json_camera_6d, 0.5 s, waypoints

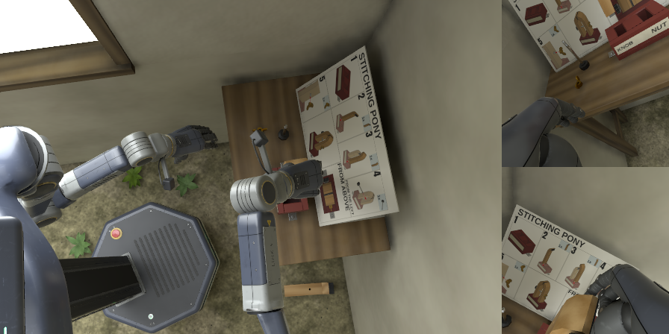R 109 3 1052, -3 -7 100, 99 -17 2, 28, tips 15 17 124, 15 75 125, 6 45 63, -10 43 56, -22 42 51. L -157 -41 1313, 1 17 99, -91 42 -6, 96, tips 15 12 123, 21 -106 124, 4 -106 125, -13 -107 122, -28 -104 102. Base. Camera 2169, 0 -18 -98
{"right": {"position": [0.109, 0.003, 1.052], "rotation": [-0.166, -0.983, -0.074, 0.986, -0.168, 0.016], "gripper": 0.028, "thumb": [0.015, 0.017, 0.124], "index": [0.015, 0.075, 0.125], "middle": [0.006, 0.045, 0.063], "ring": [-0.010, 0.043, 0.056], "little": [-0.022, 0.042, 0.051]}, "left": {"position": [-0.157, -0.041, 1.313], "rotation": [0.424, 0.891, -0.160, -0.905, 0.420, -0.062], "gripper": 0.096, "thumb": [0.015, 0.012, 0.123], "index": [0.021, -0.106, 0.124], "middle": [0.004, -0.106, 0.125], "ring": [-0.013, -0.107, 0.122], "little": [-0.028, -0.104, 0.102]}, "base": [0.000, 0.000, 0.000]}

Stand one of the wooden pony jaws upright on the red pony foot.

{"right": {"position": [0.110, 0.007, 1.078], "rotation": [-0.143, -0.987, -0.072, 0.989, -0.144, 0.014], "gripper": 0.013, "thumb": [0.018, 0.049, 0.115], "index": [0.019, 0.044, 0.115], "middle": [0.006, 0.045, 0.063], "ring": [-0.010, 0.043, 0.056], "little": [-0.022, 0.042, 0.052]}, "left": {"position": [-0.157, -0.041, 1.314], "rotation": [0.424, 0.891, -0.160, -0.905, 0.420, -0.061], "gripper": 0.096, "thumb": [0.015, 0.012, 0.123], "index": [0.021, -0.106, 0.124], "middle": [0.004, -0.106, 0.125], "ring": [-0.013, -0.107, 0.122], "little": [-0.028, -0.104, 0.102]}, "base": [0.000, 0.000, 0.000]}
